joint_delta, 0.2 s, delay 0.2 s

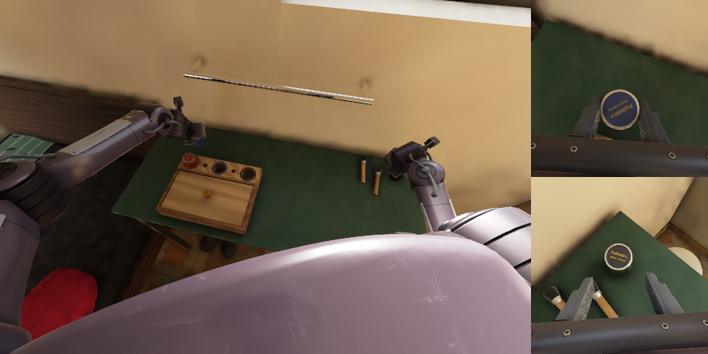R joints -22 28 29 101 -17 -71 74, 372 -599 98, 18 -54 -82, -95 -32 1, 64. L joints 73 19 -93 57 -39 -21 105, 717 86 124, 56 -13 -82, -22 -98 0, 43. Torso joints 810. Base. Camera 121 -21 725, 49 -14 -86, -27 -96 0

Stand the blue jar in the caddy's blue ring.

R501499502501498498499500 L488573485716488408552490 T499 B500500500
